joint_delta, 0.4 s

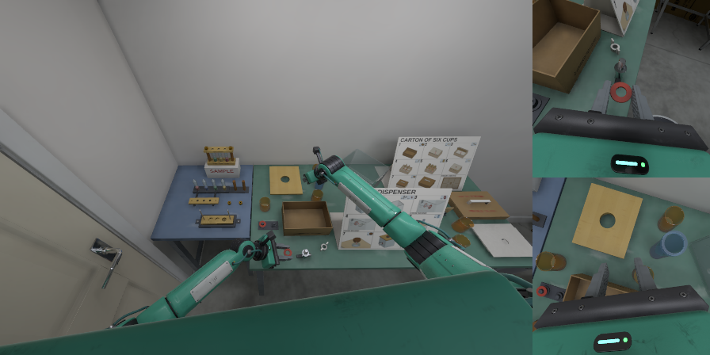R joints 29 33 -37 84 -146 61 7, 696 -290 193, 51 10 -86, 33 -94 9, 42. L joints 12 13 -56 85 -118 41 -58, 401 -133 97, 4 -82 -57, -100 -5 1, 33. Torso joints 910. Base. Camera 131 -11 897, 64 -8 -76, -13 -99 0

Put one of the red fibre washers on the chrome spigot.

R500500500499501499499500 L506472496475486498504496 B500500500
